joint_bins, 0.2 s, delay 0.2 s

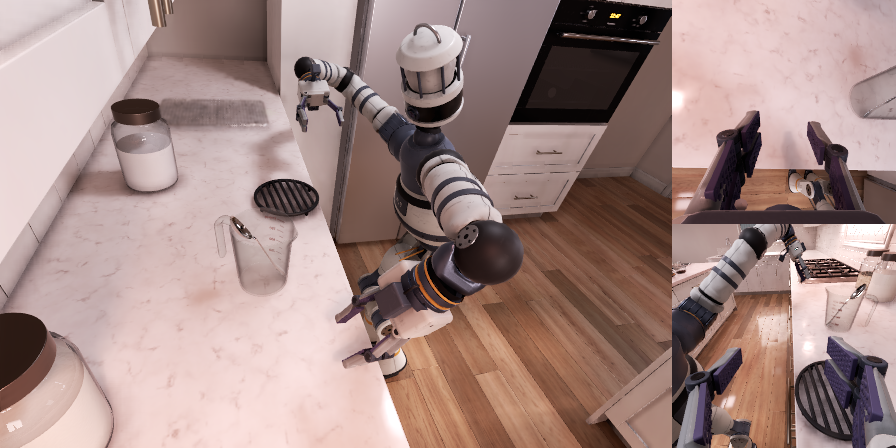R joints 147 63 80 112 -14 -54 130, 339 -67 199, -5 94 -33, 100 3 -5, 89. L joints 154 23 -82 51 74 -101 -57, 426 553 136, 46 -23 -86, 11 -94 31, 52. Torso joints 390. Camera 574 834 572, -26 -75 -61, -96 25 11

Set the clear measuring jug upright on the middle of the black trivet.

124 105 119 122 123 161 130 131 128 128 128 128 128 128 128 110 128
